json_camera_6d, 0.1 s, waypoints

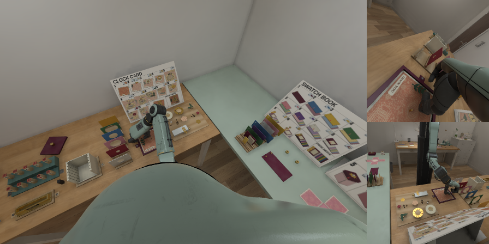R -269 111 903, -16 48 86, -88 33 -35, 20, tips 23 29 129, 23 83 130, 8 53 90, -14 49 80. Base. Camera 832, 0 -56 -83
{"arm": {"position": [-0.269, 0.111, 0.903], "rotation": [0.455, 0.811, -0.369, -0.876, 0.333, -0.349], "gripper": 0.020, "thumb": [0.023, 0.029, 0.129], "index": [0.023, 0.083, 0.130], "middle": [0.008, 0.053, 0.090], "ring": [-0.014, 0.049, 0.080]}, "base": [0.000, 0.000, 0.000]}

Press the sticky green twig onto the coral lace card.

{"arm": {"position": [-0.272, 0.120, 0.899], "rotation": [0.465, 0.775, -0.429, -0.873, 0.318, -0.371], "gripper": 0.020, "thumb": [0.022, 0.029, 0.129], "index": [0.023, 0.083, 0.130], "middle": [0.008, 0.053, 0.090], "ring": [-0.013, 0.048, 0.079]}, "base": [0.000, 0.000, 0.000]}
